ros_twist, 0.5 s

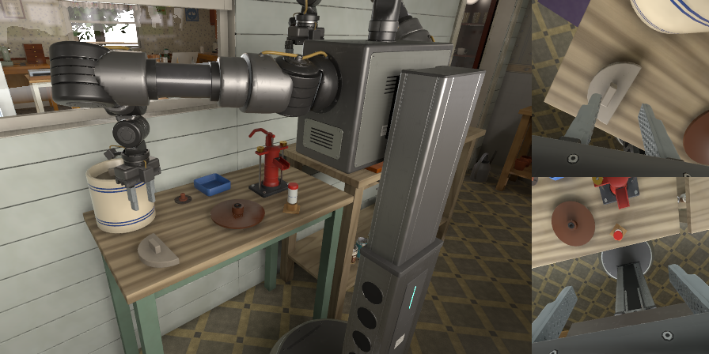R 315 -13 497, 0 0 -100, 0 -100 0, 110. L 396 498 159, 0 -1 -100, 33 -94 1, 46. Base. Camera -436 724 617, 71 -57 -42, -61 -79 3

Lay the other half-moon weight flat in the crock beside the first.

right_twist: {linear: {x: 0.000, y: 0.000, z: 0.000}, angular: {x: 0.00, y: 0.00, z: 0.00}}
right_gripper: {position: 0.110}
left_twist: {linear: {x: -0.073, y: 0.001, z: -0.144}, angular: {x: 0.01, y: 0.00, z: -0.44}}
left_gripper: {position: 0.046}
cmd_vel: {linear: {x: 0.000, y: 0.000}, angular: {z: 0.000}}
